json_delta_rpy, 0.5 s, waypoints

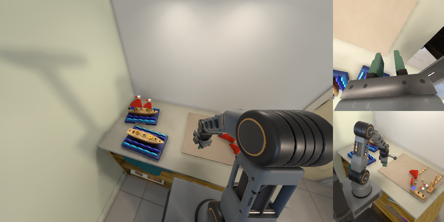R 389 87 934, 4 -1 -100, -80 -60 -2, 28. Base. Camera 18 189 1556, 67 19 -71, 27 -96 0

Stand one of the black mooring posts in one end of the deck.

{"arm": {"position": {"x": 13.7, "y": -200.7, "z": -10.6}, "rotation": {"roll": -2.2, "pitch": -0.7, "yaw": -22.3}}}
